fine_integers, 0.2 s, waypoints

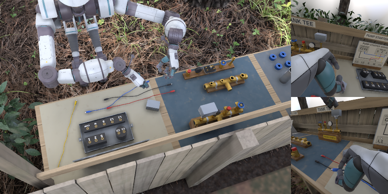R 691 333 62, -3 54 -84, 97 22 10, 0, tips 25 44 133, 28 69 136, 9 56 80. L 772 397 287, 20 -64 -75, -96 -30 0, 12, tips 24 -35 133, 26 -81 135, 9 -55 93. Base. Camera 1549 -33 1701, -41 18 -89, 29 96 6
69066,33332,6235,-16539,-21316,-6001,0,2483,4369,13307,2751,6869,13580,861,5587,7970,77236,39682,28720,20880,-15401,7971,1193,2409,-3534,13338,2602,-8083,13512,857,-5451,9303,0,0,0

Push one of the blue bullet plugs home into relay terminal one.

70634,30469,11810,-15548,-23976,-5349,19,2486,5171,12901,2867,5972,13080,860,5588,7980,77221,39717,28717,20886,-15402,7969,1205,2435,-3532,13319,2588,-8102,13478,780,-5452,9323,-6,-13,3
